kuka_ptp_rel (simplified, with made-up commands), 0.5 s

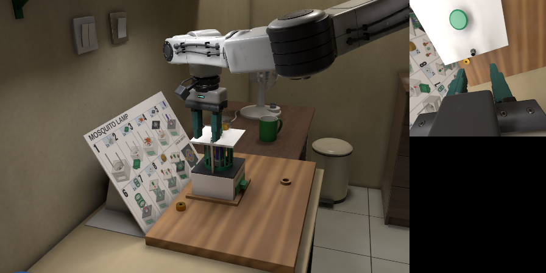R joints -29 78 96 88 -78 -83 62, 801 -156 995, 0 0 -100, -85 53 -1, 42. Torso joints 546. Base. Camera 857 765 1359, -5 -93 -37, -100 6 -3

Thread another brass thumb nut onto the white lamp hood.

PTP_REL {A1 6.08, A2 -9.27, A3 -1.50, A4 -24.41, A5 5.26, A6 7.21, A7 -27.69}
SET_torso({t1 -1.2})
